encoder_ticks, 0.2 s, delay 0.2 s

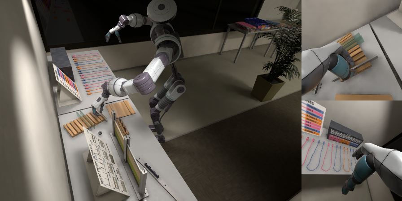R joints 21 86 9 132 -113 71 -136, 562 -406 351, 0 0 -100, 100 0 0, 119, tips 21 -14 152, 30 130 154, 6 130 155. L joints 108 70 -120 115 35 -67 110, 611 437 43, -4 -4 -100, -74 -67 5, 12, tips 21 -42 153, 30 -74 155, 5 -74 154. Torso joints 480. Base. Camera 309 1618 1150, -9 -77 -63, -100 5 8
2293,3026,2152,3545,764,2853,499,119,21,-14,152,30,130,154,6,130,155,3277,2843,684,3354,2444,1290,3295,12,21,-42,153,30,-74,155,5,-74,154,480,0,0,2048

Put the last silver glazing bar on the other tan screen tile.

2293,3028,2149,3545,763,2851,499,119,21,-13,152,30,130,154,6,130,155,3285,2837,667,3350,2440,1297,3306,12,22,-42,153,30,-74,155,5,-73,154,481,0,0,2048
